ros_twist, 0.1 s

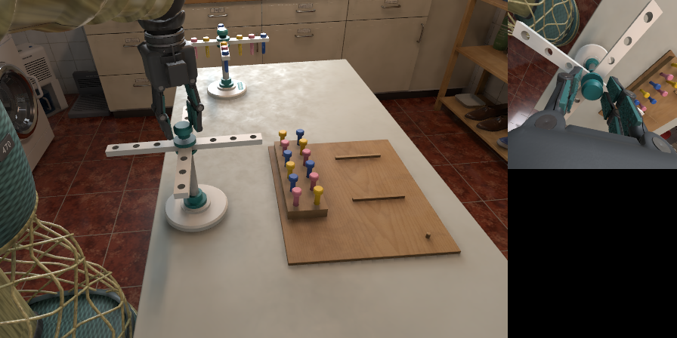R 534 3 227, 0 0 -100, 93 36 0, 45. Base. Camera 624 -602 573, 6 78 -62, 99 -10 -2

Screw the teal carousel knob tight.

twist: {linear: {x: 0.004, y: -0.004, z: -0.001}, angular: {x: 0.01, y: 0.00, z: 0.03}}
gripper: {position: 0.045}
cmd_vel: {linear: {x: 0.000, y: 0.000}, angular: {z: 0.00}}
